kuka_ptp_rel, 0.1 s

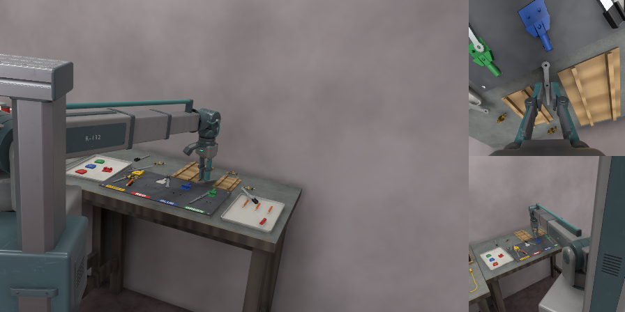R joints 38 86 145 145 -1 -82 -169, 649 -472 38, 4 -5 -100, 75 66 0, 15. Torso joints 606. Base. Camera -797 -334 607, 94 -16 -31, -12 -98 13

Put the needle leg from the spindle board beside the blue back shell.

PTP_REL {A1 0.07, A2 0.07, A3 2.3, A4 2.3, A5 0.23, A6 -1.08, A7 -0.09}
GRIP(19.2)
